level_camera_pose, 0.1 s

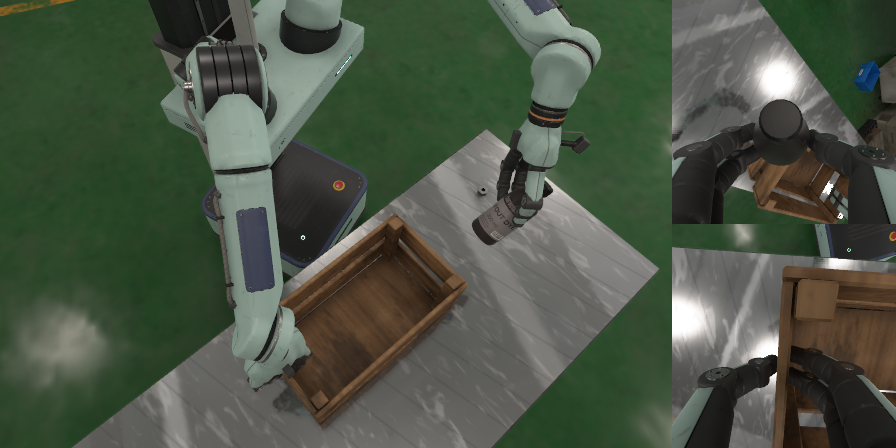R -110 969 175, 0 100 0, 76 0 64, 3, tips 0 -15 176, 15 11 177, -15 10 177. L 347 807 452, -6 89 -45, -8 -46 -89, 54, tips 0 37 176, 15 -40 178, -15 -39 178. Camera 1889, 0 89 46, 100 0 0
R473742294500600500576500564003t500500500i500500500m500500500 L587702363494589455492454411054t500500500i500500500m500500500

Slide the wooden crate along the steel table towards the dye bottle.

R483742302500600500576500565000t500532482i500480490m500480490 L584699362500590456478457412040t500479494i500518496m500518496
